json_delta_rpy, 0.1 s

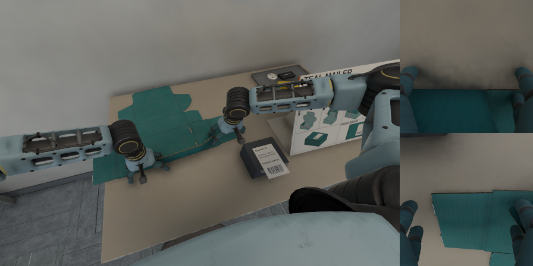R 436 -255 38, 21 -8 -97, 0 100 -8, 112, tips 18 -66 131, 19 66 130, -19 66 131, -19 -66 131. L 398 74 14, 1 0 -100, -2 100 0, 112, tips 18 66 131, 19 -66 131, -19 -66 131, -19 67 131. Base. Head -20 54. Camera 120 -25 567, 55 -20 -81, -34 -94 0

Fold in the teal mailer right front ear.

{"right": {"position": {"x": 9.6, "y": 7.1, "z": -1.6}, "rotation": {"roll": 0.7, "pitch": 1.4, "yaw": 0.1}}}
